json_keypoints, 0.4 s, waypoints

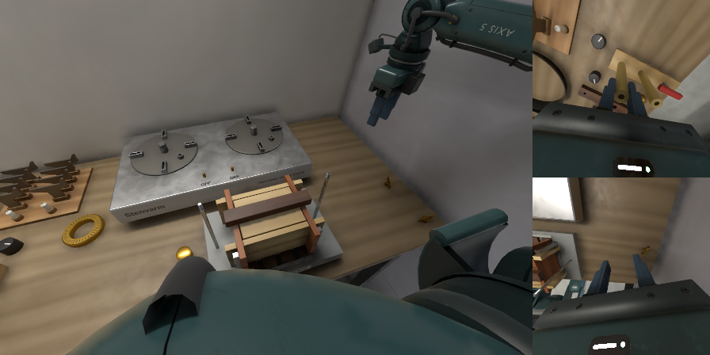R 450 -430 1038, 0 0 -100, 31 -95 0, 40. L 433 545 971, 0 0 -100, -97 -25 0, 20. Base. Head -18 48. Camera 104 -24 1317, 64 -21 -74, -31 -95 0
{"right": {"points": [449.7, -429.9, 1157.8, 440.8, -401.3, 1037.7, 459.4, -458.7, 1037.8]}, "left": {"points": [433.0, 545.1, 1091.0, 413.8, 540.0, 971.0, 452.9, 550.3, 971.1]}, "base": [0.0, 0.0, 0.000], "head": [-0.314, 0.836]}

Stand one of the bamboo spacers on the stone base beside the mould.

{"right": {"points": [450.6, -428.9, 1158.1, 441.7, -400.4, 1038.1, 460.3, -457.7, 1038.2]}, "left": {"points": [424.5, 516.4, 1161.0, 414.1, 515.5, 1041.1, 434.1, 517.7, 1041.0]}}
